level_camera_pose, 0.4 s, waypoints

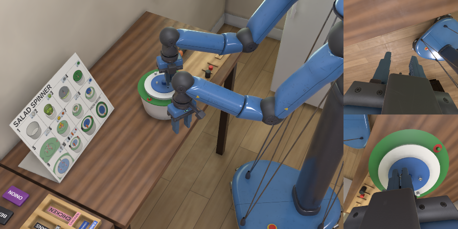R -5 1287 1353, 1 100 0, -97 1 -26, 8. L 38 1282 1106, 0 100 0, 83 0 56, 41. Base. Camera 1458, 0 74 67, 100 0 0
R499822588501600500403501474008 L510820527500600500583500556041 B500500500

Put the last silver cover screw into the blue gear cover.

R498825587500600500403500474000
